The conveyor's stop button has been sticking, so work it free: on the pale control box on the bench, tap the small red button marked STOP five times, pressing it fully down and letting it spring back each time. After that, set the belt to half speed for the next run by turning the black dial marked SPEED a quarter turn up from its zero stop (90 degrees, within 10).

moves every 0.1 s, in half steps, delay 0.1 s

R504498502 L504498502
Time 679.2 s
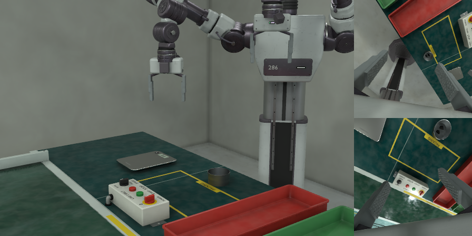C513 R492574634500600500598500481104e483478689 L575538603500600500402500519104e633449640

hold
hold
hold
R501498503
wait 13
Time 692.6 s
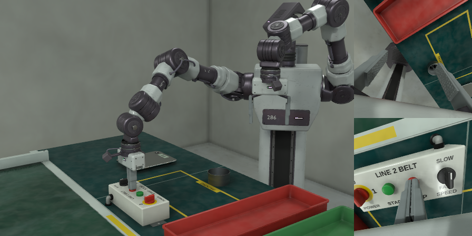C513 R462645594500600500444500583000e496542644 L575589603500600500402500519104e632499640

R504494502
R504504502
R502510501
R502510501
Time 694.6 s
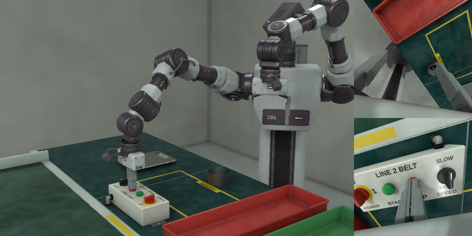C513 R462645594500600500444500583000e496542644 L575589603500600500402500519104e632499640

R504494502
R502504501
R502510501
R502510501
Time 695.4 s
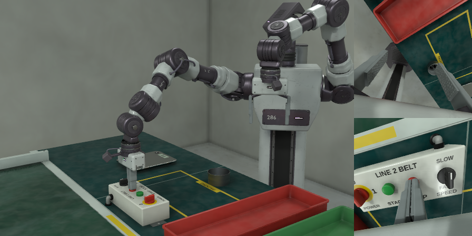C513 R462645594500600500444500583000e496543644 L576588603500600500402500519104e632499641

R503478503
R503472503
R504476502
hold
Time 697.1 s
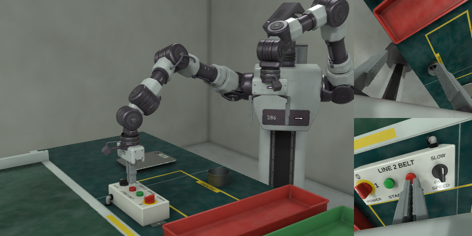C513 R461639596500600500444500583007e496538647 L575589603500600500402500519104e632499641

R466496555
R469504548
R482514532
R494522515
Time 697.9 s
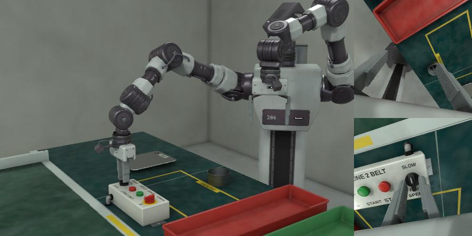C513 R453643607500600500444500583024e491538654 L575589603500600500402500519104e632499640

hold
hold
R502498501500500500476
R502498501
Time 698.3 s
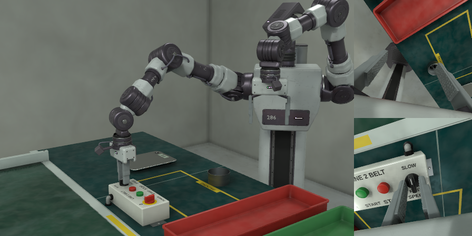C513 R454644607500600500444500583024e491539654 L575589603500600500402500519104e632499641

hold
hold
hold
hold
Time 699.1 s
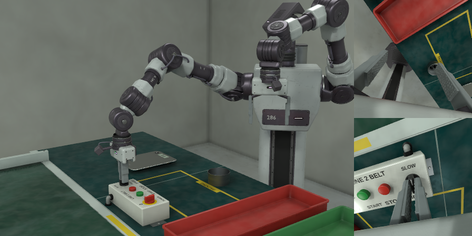C513 R454644607500600500450500587009e491539654 L575589603500600500402500519104e632499641

R503496503500608500500
R504496502500618500500
R504496502500620500500
R504496502500616500500
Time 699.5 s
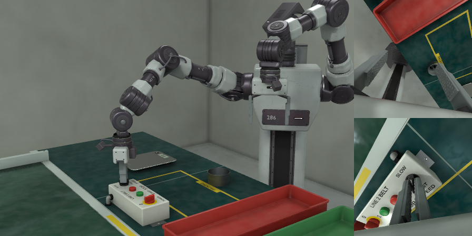C513 R454644607500600500513500599009e488542656 L575589603500600500402500519104e633499641

R504496502498604499500
R503496503498586499500
R503496503498564499500
hold
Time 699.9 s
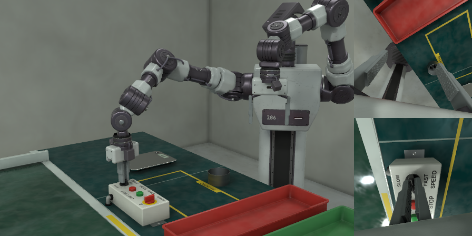C513 R454644607500600500573500568009e486545657 L575589603500600500402500519104e633499641

R504496502500512500500
hold
hold
R504496502500500500522
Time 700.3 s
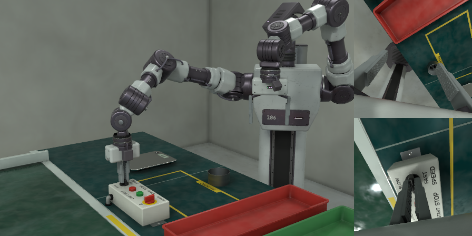C513 R454644607500600500583500556009e485546657 L575589603500600500402500519104e633499641

hold
hold
R501496503
hold
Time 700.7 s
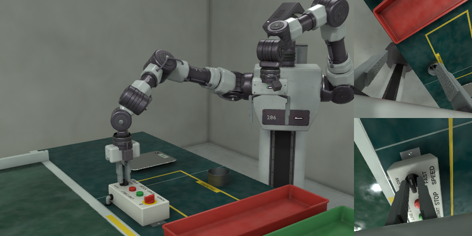C513 R454643607500600500583500556022e485546657 L575589603500600500402500519104e633499641

hold
hold
R504496502
R504494502
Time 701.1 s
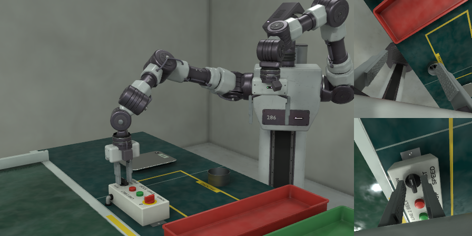C513 R453643607500600500583500556031e485546657 L575589603500600500402500519104e632499640

R504480502
R503462503
R503438503
R501416503
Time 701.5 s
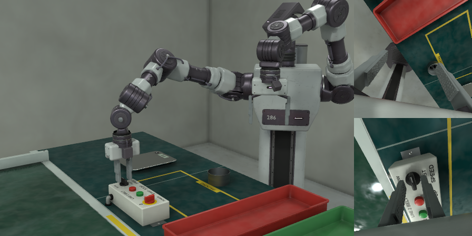C513 R454640607500600500583500556031e486544658 L575589603500600500402500519104e632499640

R504410502
R504420502
R504446502
R501474503
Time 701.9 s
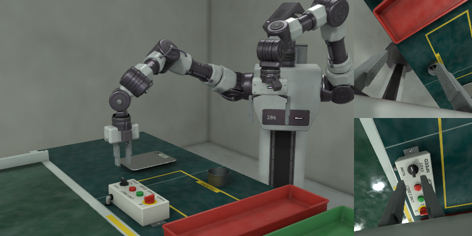C513 R454625607500600500583500556031e489536659 L576589603500600500402500519104e632499640

hold
hold
hold
hold
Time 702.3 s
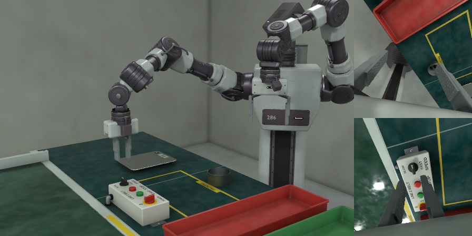C513 R453622607500600500583500556031e490535658 L575589603500600500402500519104e632499640

hold
hold
hold
hold
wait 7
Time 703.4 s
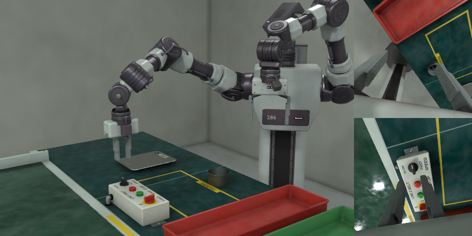C513 R454622607500600500583500556031e490535658 L575589603500600500402500519104e632499640

hold
hold
hold
hold
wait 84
done
